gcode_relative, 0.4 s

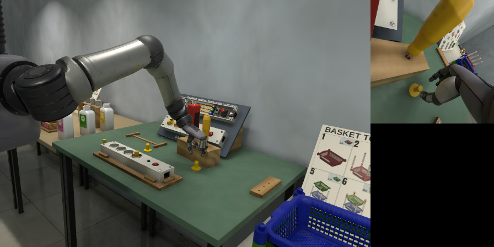R 576 -293 67, 0 0 -100, 9 -100 0, 18, tips 12 18 104, 13 60 105, 6 36 62, -8 34 55. Base. Camera -307 -666 433, 87 42 -26, 45 -89 5

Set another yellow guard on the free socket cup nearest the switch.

G91 G1 X-0.4 Y-0.1 Z-5.1 A0.0 B0.0 C0.0 S18.0
